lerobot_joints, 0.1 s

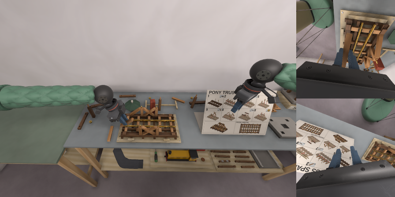R joints 116 82 -119 131 91 -86 16, 542 -428 1162, 0 0 -100, -54 84 0, 30. L joints 81 59 -98 134 84 -62 -23, 529 139 1050, -4 -36 -93, 99 -11 0, 17. Torso joints 831. Base. Head 1 43. Camera 144 0 1596, 73 2 -69, 3 -100 0
{"right_j1.pos": 116.4, "right_j2.pos": 81.9, "right_j3.pos": -118.9, "right_j4.pos": 131.3, "right_j5.pos": 90.6, "right_j6.pos": -85.6, "right_j7.pos": 15.6, "right_grip.pos": 27, "left_j1.pos": 81.1, "left_j2.pos": 58.7, "left_j3.pos": -98.3, "left_j4.pos": 133.6, "left_j5.pos": 83.6, "left_j6.pos": -61.7, "left_j7.pos": -22.8, "left_grip.pos": 15, "t1.pos": 831.5, "forward.pos": 0.0, "left.pos": 0.0, "turn_left.pos": 0.0, "pan.pos": 1.4, "tilt.pos": 43.0}

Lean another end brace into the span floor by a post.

{"right_j1.pos": 116.5, "right_j2.pos": 81.9, "right_j3.pos": -118.8, "right_j4.pos": 131.3, "right_j5.pos": 90.8, "right_j6.pos": -85.8, "right_j7.pos": 15.6, "right_grip.pos": 27, "left_j1.pos": 78.0, "left_j2.pos": 57.5, "left_j3.pos": -99.4, "left_j4.pos": 133.3, "left_j5.pos": 77.4, "left_j6.pos": -55.6, "left_j7.pos": -14.4, "left_grip.pos": 0, "t1.pos": 829.3, "forward.pos": 0.0, "left.pos": 0.0, "turn_left.pos": 0.0, "pan.pos": 1.3, "tilt.pos": 42.9}
